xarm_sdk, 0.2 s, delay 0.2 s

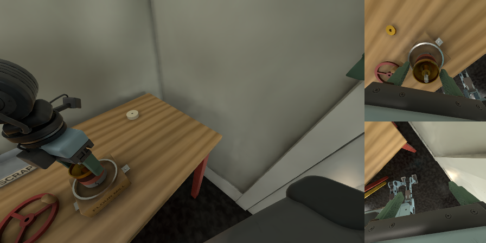R 299 -399 344, 0 0 -100, 0 -100 0, 110. L 448 149 122, 0 0 -100, -55 -83 0, 73. Base. Camera 223 -29 409, 69 -26 -68, -35 -93 0
right.set_servo_cartesian([298.9, -399.2, 344.1, -180.0, 0.0, 0.0])
right.set_gripper_position(850)
left.set_servo_cartesian([447.5, 149.0, 122.1, 179.7, 0.0, -33.5])
left.set_gripper_position(567)
base.move(0.0, 0.0, 0.0)

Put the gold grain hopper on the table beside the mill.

left.set_servo_cartesian([447.3, 148.2, 122.0, 179.7, 0.1, -33.5])
left.set_gripper_position(327)
base.move(-0.1, 0.1, 0.0)
